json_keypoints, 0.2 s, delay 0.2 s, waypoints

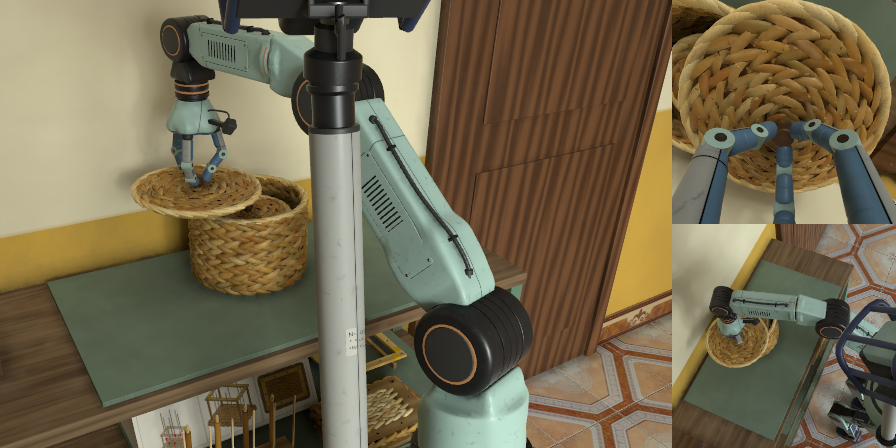R 537 229 241, -1 0 -100, 0 100 0, 15, tips 0 -16 145, 13 8 145, -13 8 145. Base. Camera -634 481 717, 82 -38 -43, -40 -91 4
{"arm": {"points": [537.6, 228.9, 361.3, 537.0, 211.4, 241.2, 537.1, 246.8, 241.3], "thumb": [0.0, -16.5, 145.4], "index": [12.9, 7.8, 144.9], "middle": [-13.1, 8.2, 144.6]}, "base": [0.0, 0.0, 0.000]}

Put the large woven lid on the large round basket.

{"arm": {"points": [568.8, 140.9, 347.0, 568.4, 125.0, 227.0, 568.4, 157.3, 227.0], "thumb": [0.0, 8.2, 130.5], "index": [-14.9, -10.0, 122.0], "middle": [14.5, -8.9, 122.7]}, "base": [-0.5, 0.2, 0.000]}
